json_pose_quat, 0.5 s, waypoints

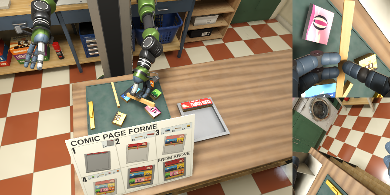R 472 -213 257, 81 -18 -56, -50 -69 -51, 126, tips 0 -75 146, 12 74 147, -12 74 147. L 500 211 98, 47 0 -88, 71 -60 38, 3, tips 0 10 129, 12 -9 131, -12 -9 131. Base. Camera 966 219 794, -56 2 -83, -2 100 4
{"right": {"position": [0.472, -0.213, 0.257], "rotation": [0.105, -0.799, 0.376, -0.458], "gripper": 0.126, "thumb": [0.000, -0.075, 0.146], "index": [0.012, 0.074, 0.147], "middle": [-0.012, 0.074, 0.147]}, "left": {"position": [0.500, 0.211, 0.098], "rotation": [0.108, 0.867, 0.437, 0.215], "gripper": 0.003, "thumb": [0.000, 0.010, 0.129], "index": [0.012, -0.009, 0.131], "middle": [-0.012, -0.009, 0.131]}, "base": [0.000, 0.000, 0.000]}

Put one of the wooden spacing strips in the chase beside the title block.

{"right": {"position": [0.471, -0.212, 0.257]}, "left": {"position": [0.508, 0.371, 0.093], "rotation": [0.058, 0.731, 0.655, 0.180], "gripper": 0.000, "thumb": [0.000, 0.000, 0.123], "index": [0.012, -0.002, 0.127], "middle": [-0.012, -0.001, 0.127]}}
